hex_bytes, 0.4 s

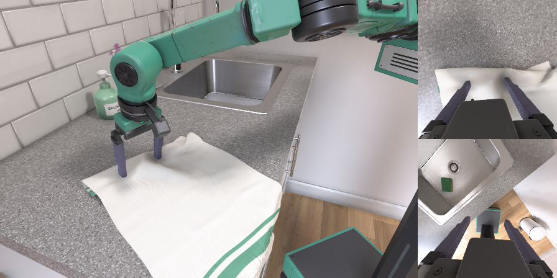R 352 134 986, 0 100 0, 93 0 37, 80. L -157 358 479, -15 98 15, 71 0 70, 79. Camera 1284, -1 53 85, 100 2 0

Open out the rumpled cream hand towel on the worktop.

8008008008008008000009BAA11870765741B4602E
